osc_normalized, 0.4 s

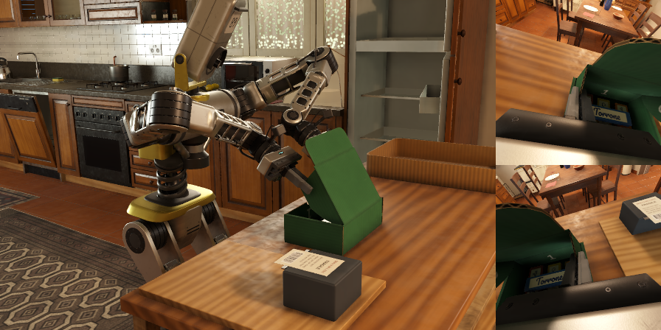R 483 -102 1011, 85 -2 -53, -4 -100 -2, 2. L 484 119 1012, 85 1 -52, 2 -100 2, 2. Base. Camera 1086 -1204 1405, -56 79 -26, 82 57 -3

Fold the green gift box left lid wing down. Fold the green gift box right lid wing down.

[0.005, 0.002, -0.002, 0.004, -0.007, 0.001, 0.52, 0.000, 0.000, 0.000, -0.001, -0.009, 0.002, 1.00, 0.000, 0.000, 0.000]
